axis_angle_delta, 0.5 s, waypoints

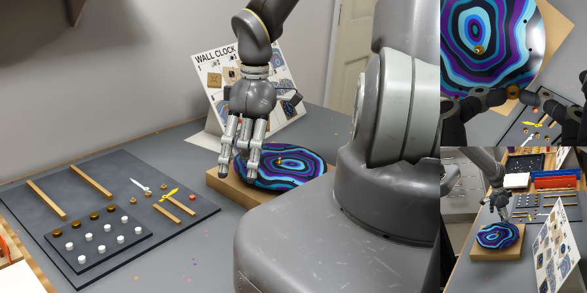R 491 -172 107, -3 5 -100, -54 84 6, 15, tips 0 -21 158, 30 105 171, 0 17 160, -30 106 171. Base. Camera -107 379 529, 71 -55 -44, -62 -79 -1

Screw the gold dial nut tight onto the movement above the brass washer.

position: -1.6 -7.2 1.8; rotation: 0.00 0.01 1.00 31.8; gripper: 0.1; thumb: 0.0 0.3 -0.2; middle: 0.0 -0.4 -0.2; ring: 0.0 0.0 0.0
base: 0.0 0.0 0.0
